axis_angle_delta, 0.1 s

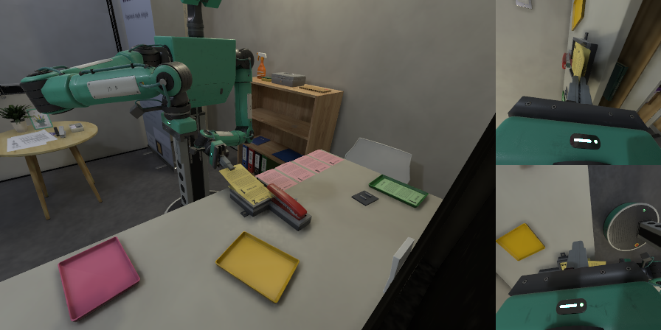R 583 -352 1070, 0 0 -100, -100 -1 0, 0. L 501 -129 922, 97 0 -24, -24 0 -97, 2. Base. Camera 1116 -569 1361, -66 57 -49, 64 77 4

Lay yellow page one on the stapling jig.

right position: 0.0 -0.1 0.0; gripper: 0.0
left position: 3.0 0.0 -0.5; rotation: 0.01 1.00 0.00 7.0; gripper: 0.0
base: 0.0 0.0 0.0
